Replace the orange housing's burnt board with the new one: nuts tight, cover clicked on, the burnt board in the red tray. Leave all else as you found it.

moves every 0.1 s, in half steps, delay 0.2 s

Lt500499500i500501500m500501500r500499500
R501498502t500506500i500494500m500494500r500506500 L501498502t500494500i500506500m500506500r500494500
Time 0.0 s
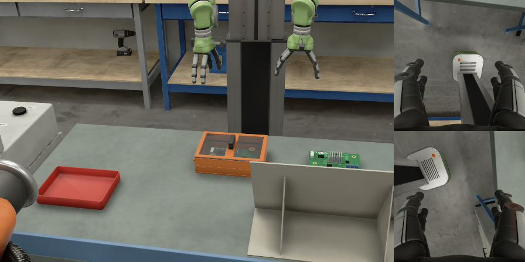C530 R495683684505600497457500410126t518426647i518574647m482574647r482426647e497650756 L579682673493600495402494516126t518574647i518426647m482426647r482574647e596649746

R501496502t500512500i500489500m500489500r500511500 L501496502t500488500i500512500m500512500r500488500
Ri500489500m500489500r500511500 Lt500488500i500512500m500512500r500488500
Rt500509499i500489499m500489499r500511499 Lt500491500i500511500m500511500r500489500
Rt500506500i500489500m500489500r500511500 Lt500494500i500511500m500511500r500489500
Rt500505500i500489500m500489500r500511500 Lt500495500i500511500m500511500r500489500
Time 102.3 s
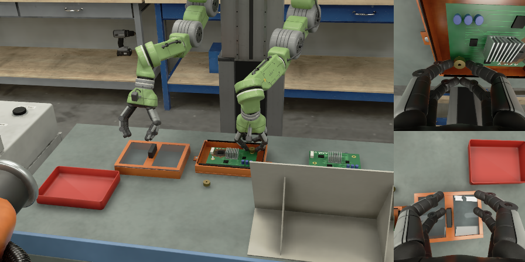C530 R438691586482589457403491522055t519464646i518536647m482536646r482464646e479643684 L530712600507594533402500521021t519518647i518482647m482493643r482509643e563642646

Re499502498 L501482502504540517500t500503500i500497500m500488503r500510503e502486499
L501486502503562524500r500508503
L501490502503584534500m500494502
L500494500503598541500
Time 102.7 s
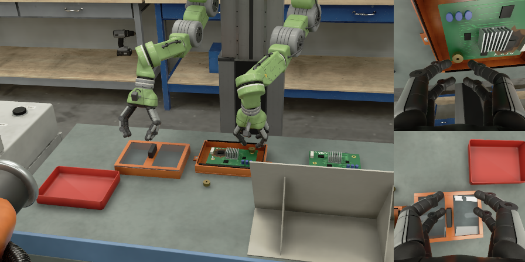C530 R438691586482589457403491522055t519464646i518536647m482536646r482464646e479643684 L530708600506594533413488548029t519523647i518477647m482481646r482519646e564640647

L500496500502606544500r500502500
Re499498498 L499498503502608544500r500501500e505532504
L499500503501608542500
L500500500498608542500
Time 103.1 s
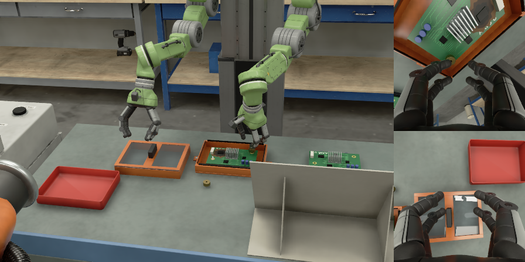C530 R438691586482589457403491522055t519464646i518536647m482536646r482464646e479643684 L530707600502595532465471589029t519523647i518477647m482478647r482522647e566645648

L500498500496608543500
L499500503496610543500e505510504
L499500503494610542500
L498498501494608542500e504508502
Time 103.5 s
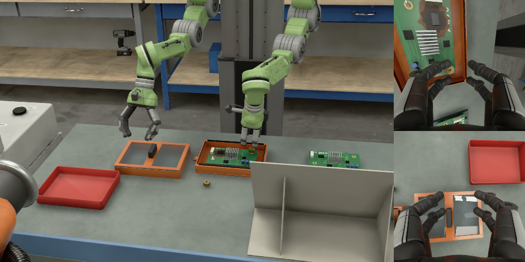C530 R438691586482589457403491522055t519464646i518536647m482536646r482464646e479642684 L529707600497595531557477579029t519523647i518477647m482478647r482522647e567650649

L498500501493608540500
L500498500490608540500e504510502
L501500502488610541500
L499500503488610541500e505512504
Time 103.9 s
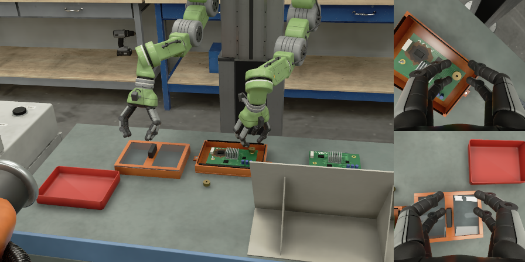C530 R438691586482589457403491522055t519464646i518536647m482536646r482464646e479642684 L529707600492595530599504513029t519523647i518477647m482478647r482522647e568652650

L498498501485608540500
L498498501484608539500e504510502
L500500500483610540500
L499500503483608540500e504512502
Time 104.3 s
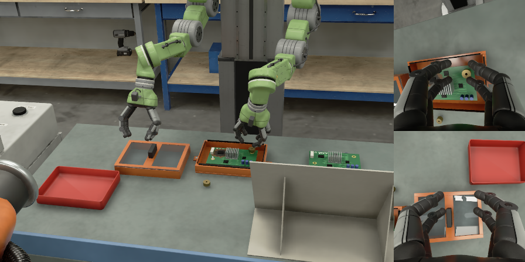C530 R438691586482589457403491522055t519464646i518536647m482536646r482464646e479642684 L528707600487595528573528438029t519523647i518477647m482478647r482522647e569655651

L499500503482608538500
L498498501479608537500e504510502
L500500500477608538500
L500502500476606537500
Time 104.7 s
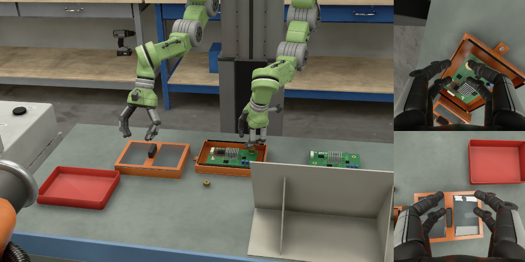C530 R438691586482589457403491522055t519464646i518536647m482536646r482464646e479642684 L528707600483595528508530405029t519523647i518477647m482478647r482522647e570658652

L498506501480592532500
L499510503483576525500
L501514502487552518500
L501518502492530510500
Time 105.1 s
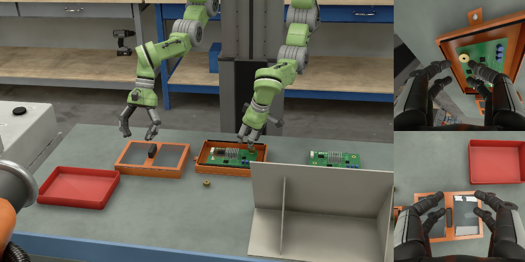C530 R438691586482589457403491522055t519464646i518536647m482536646r482464646e479642684 L527709599479594527433506426029t519523647i518477647m482478647r482522647e570662653

L501518502496514505500
L501518502t500497500i500504500m500503500r500497500
L501512502t500494500i500506500m500505500r500495500
L501508502m500505500r500495500
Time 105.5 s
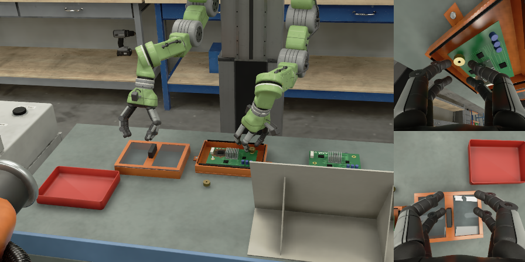C530 R438691586482589457403491522055t519464646i518536647m482536646r482464646e479642684 L527712599478594527423500436029t519523647i518477647m482478647r482522647e571664653

Lt500494500i500506500m500505500r500495500
L501500502498498501500t500497498i500506497m500505498r500495498
L501500502498488501500t500487493i500521490m500519491r500481491
L500500500500476500500t500478488i500534481m500530483r500470483
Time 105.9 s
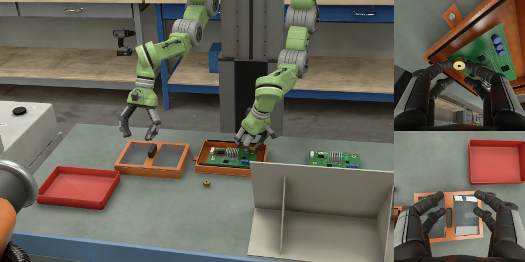C530 R438691586482589457403491522055t519464646i518536647m482536646r482464646e479642684 L527714599478594526423500436019t519517647i518482647m482484646r482516646e571665653

L499498498500458500500t500475488i500535480m500529483r500471483
L498496497500440500500t500473485i500539476m500526483r500474483
L497498495500420500500t500473485
L497498492500404500500t500474486i500538477m500525484r500475484
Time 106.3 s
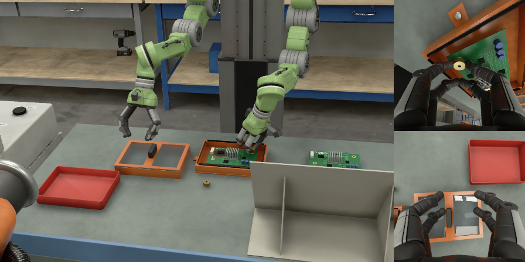C530 R438691586482589457403491522055t519464646i518536647m482536646r482464646e479642684 L526714599473594521440500420015t518515645i518484645m482495641r482505641e573666658

L500496493500396500500m500524485r500476485
L502498492498396501500t500475487i500537478
L503498491497396499500
L505498492499396498500
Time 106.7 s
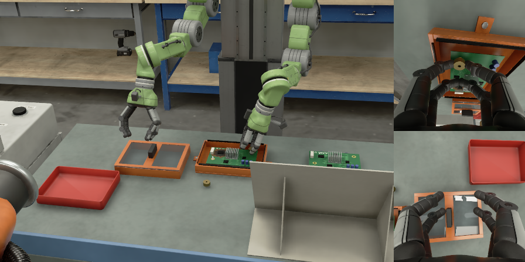C530 R438691586482589457403491522055t519464646i518536647m482536646r482464646e479642684 L526714596466594499506501400015t518515645i518485645m482495641r482505641e577668669

L507498493500396500500
L508498495500396500500i500536479m500523486r500477486
L509498496500396500500
L511498498498396501500e491500494
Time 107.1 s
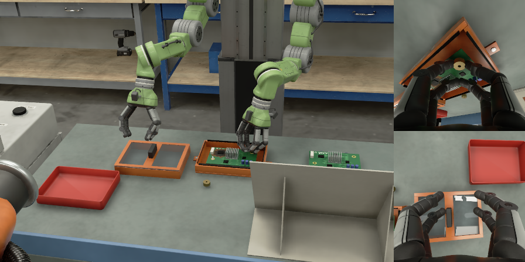C530 R438691586482589457403491522055t519464646i518536647m482536646r482464646e479642684 L527714593477594475574500432015t518515645i518484645m482495641r482505641e580668675

L512498500498394501500e482500483
L511498502500394500500
L511498502500394500500
L510498505500396500500
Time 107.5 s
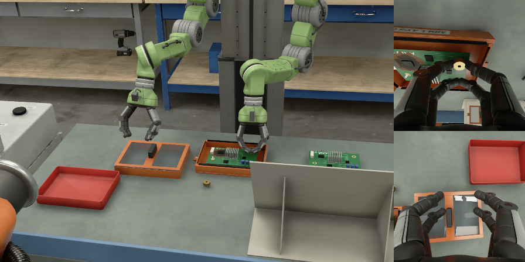C530 R438691586482589457403491522055t519464646i518536647m482536646r482464646e479642684 L530714592501594466600500502015t518515645i518484645m482495641r482505641e576668672

L509498506501394502500
L508498509501394502500
L506498510500394500500
L504498509500396500500
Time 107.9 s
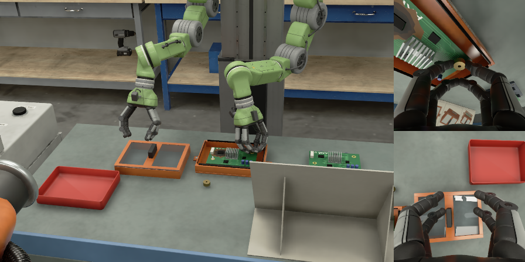C530 R438691586482589457403491522055t519464646i518536647m482536646r482464646e479642684 L532714594524594476571500571015t518515645i518485645m482495641r482505641e568663664

L502498511500394500500
L502498511501394502500
L499498510501394502500e482462454
L498498511501394502500
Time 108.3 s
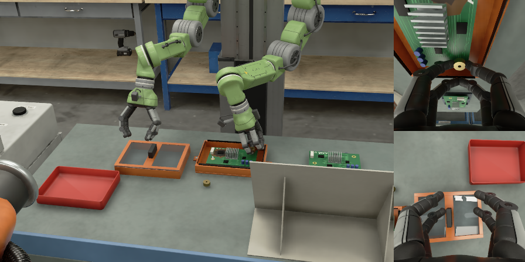C530 R438691586482589457403491522055t519464646i518536647m482536646r482464646e479642684 L533714596535594499502500600015t518515645i518485645m482495641r482505641e561655654

L497498509498394501500t500476488i499535480r500478487
L494498509498394501500
L493498507501404502500
L494498506501416502500
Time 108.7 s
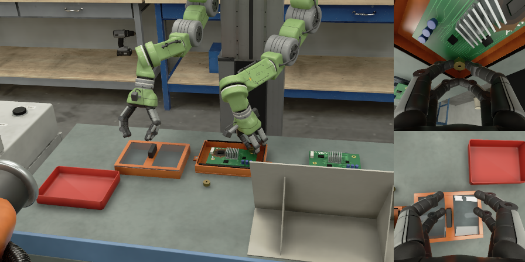C530 R438691586482589457403491522055t519464646i518536647m482536646r482464646e479642684 L532714599523594525426501567015t518515645i518485645m482495641r482505641e561647647

L495498503500436500500i499535480m500522487
L497498502498456501500
L499498503498478501500i499534481m500521487
hold
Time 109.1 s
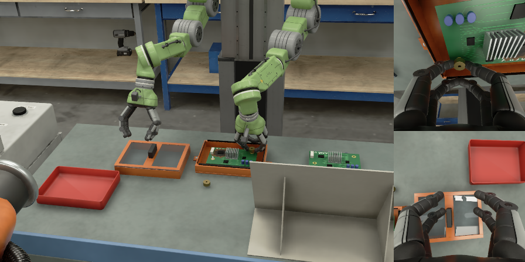C530 R438691586482589457403491522055t519464646i518536647m482536646r482464646e479642684 L530714600510594533404500527015t518515645i518485645m482495641r482505641e563643646

hold
L501496502t501482492i499526487m500516491r500484491
L501494502t500494498i500510497m500506498r500494498
L501494502t500501500i500499500m500499500r500501500
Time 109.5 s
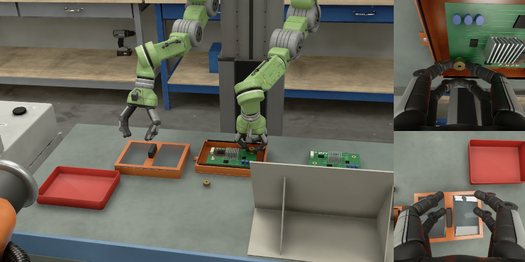C530 R438691586482589457403491522055t519464646i518536647m482536646r482464646e479642684 L530714600507594533402500521015t518515645i518485646m482495641r482505641e563643646

L501492502i500499500m500499500r500501500
L501486502t500501499i500499499m500499499r500501499
L501482502t500502500i500499500m500498500r500502500
L501480502500508504500t500503500i500497500m500497500r500503500
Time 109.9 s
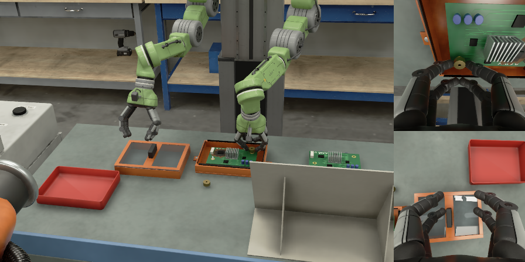C530 R438691586482589457403491522055t519464646i518536647m482536646r482464646e479642684 L530712600507594533402500521020t518518646i518482646m482493642r482507642e563642646

L501480502503520508500m500493501r500507501
L501482502504540517500i500497500m500490503r500509503
Re499502498 L501484502503562527500t500502501m500490504r500510504e503492501
L501490502503584534500i500498500m500492503r500508503e505500504
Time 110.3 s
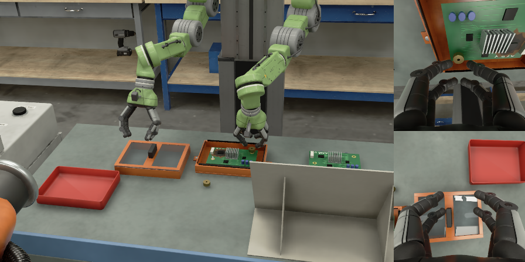C530 R438691586482589457403491522055t519464646i518536647m482536646r482464646e479642684 L530708600506594533407493536025t518521646i518480646m482487643r482513643e564641646

Re499504498 L498494501503600541500m500495502r500506502e505516504
L499498503504606543500m500497501
L500498500501608542500m500498501
L500498500499608543500
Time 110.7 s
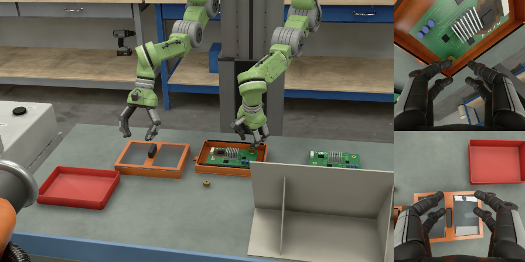C530 R438691586482589457403491522055t519464646i518536647m482536646r482464646e479643684 L530707600502595532456472585028t518522647i518478646m482479646r482521646e565643648

L501500502499608543500m500499500
L499500503496608543500
L498500501495610541500
L498498501495610541500
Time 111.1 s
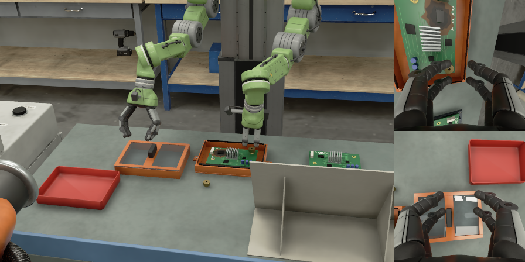C530 R438691586482589457403491522055t519464646i518536647m482536646r482464646e479643684 L529707600497595531538472588029t518522647i518478646m482478647r482522646e566648649

L500498500494610542500e504510502
L500500500491608541500
L501500502490608540500e505506504
L499498503488608541500
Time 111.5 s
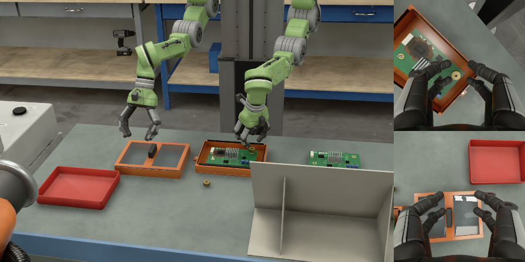C530 R438691586482589457403491522055t519464646i518536647m482536646r482464646e479643684 L529707600493595530595497532029t518522647i518478646m482478646r482522646e568652650

L499498503488608541500
L498500501487610539500
L498498501484610539500e503510501
L498500501483608540500
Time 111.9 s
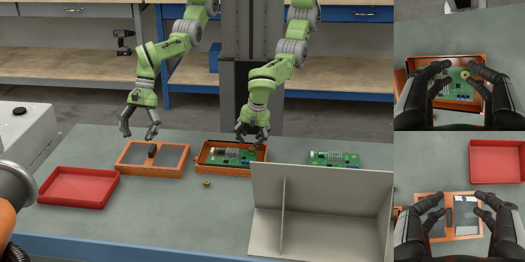C530 R438691586482589457403491522055t519464646i518536647m482536646r482464646e479642684 L528707600488595529580527446029t518522647i518478646m482478646r482522646e569655651

L501500502483608540500e505512504
L501500502482608538500
L498498501479608537500
L498500501477608538500e505512504
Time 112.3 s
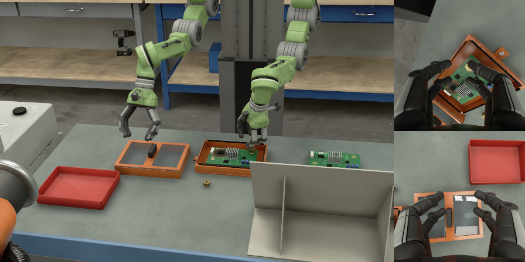C530 R438691586482589457403491522055t519464646i518536647m482536646r482464646e479642684 L528707600484595528519531407029t518522647i518478646m482478646r482522646e570657652

L498502501477606538500
L499506503480592532500
L501510502481576526500
L501514502487552518500
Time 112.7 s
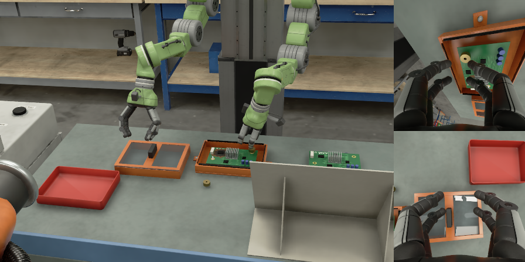C530 R438691586482589457403491522055t519464646i518536647m482536646r482464646e479642684 L527708599479594527443511418029t518522647i518478646m482478646r482522646e570661653

L501518502492530510500
L501518502496514505500
L501518502t500497500i500502500m500502500r500498500
L501512502t500494500i500504500m500505500r500496500
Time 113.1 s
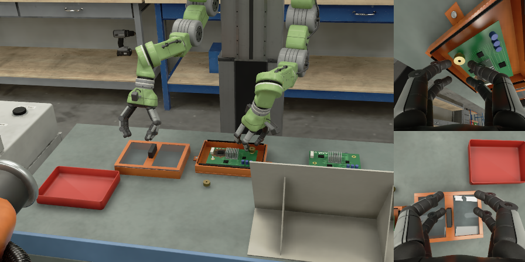C530 R438691586482589457403491522055t519464646i518536647m482536646r482464646e479642684 L527711599478594527423500436029t518522647i518478646m482478646r482522646e571663653

L501508502
Lt500495500i500504500m500505500r500496500
L501500502500498500500t500499499i500504500m500504500r500496500
L501498502500488500500t500498499i500501500m500501500r500499500
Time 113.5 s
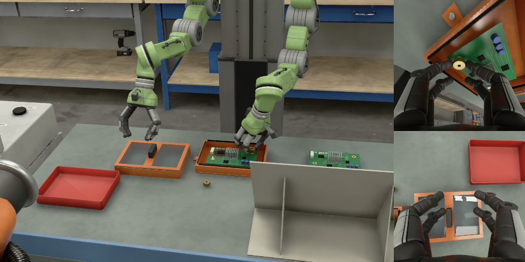C530 R438691586482589457403491522055t519464646i518536647m482536646r482464646e479642684 L527714599478594527423500436020t518517647i518481646m482483646r482518646e571664653

L500500500500476500500t500487495i500516494m500516494r500485494
L499498498500458500500t500476489i500530484m500529484r500471484
L498498497500440500500t500471484i500538477m500535477r500465478
L497498495500418500500t501475487i500534481m500522486r500478487
